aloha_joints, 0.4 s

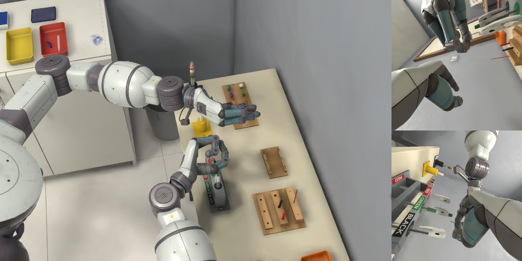R joints 114 36 -88 127 -12 -57 14, 752 88 981, 99 -4 -13, 7 97 23, 0, tips 24 49 133, 28 64 135, 9 55 83. L joints 91 58 -52 112 -4 0 14, 852 155 1037, 97 -23 -8, 17 87 -46, 7, tips 21 -39 154, 23 -78 155, 9 -55 93. Torso joints 275. Base. Camera 416 -693 2241, 17 56 -81, 94 -34 -3
[1.581, 1.021, -0.914, 1.960, -0.063, 0.003, 0.248, 0.06, 0.021, -0.039, 0.154, 0.023, -0.078, 0.155, 0.009, -0.055, 0.093, 1.988, 0.626, -1.529, 2.221, -0.210, -1.001, 0.245, 0.00, 0.024, 0.049, 0.133, 0.028, 0.064, 0.135, 0.009, 0.055, 0.083, 0.275, 0.000, 0.000, 0.000]

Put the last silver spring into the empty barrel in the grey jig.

[1.573, 1.018, -0.906, 1.962, -0.064, 0.001, 0.244, 0.06, 0.021, -0.039, 0.154, 0.023, -0.078, 0.155, 0.009, -0.055, 0.093, 1.909, 0.506, -1.549, 2.222, -0.427, -1.156, 0.249, 0.00, 0.024, 0.051, 0.132, 0.028, 0.062, 0.134, 0.009, 0.055, 0.083, 0.274, 0.000, 0.000, 0.000]
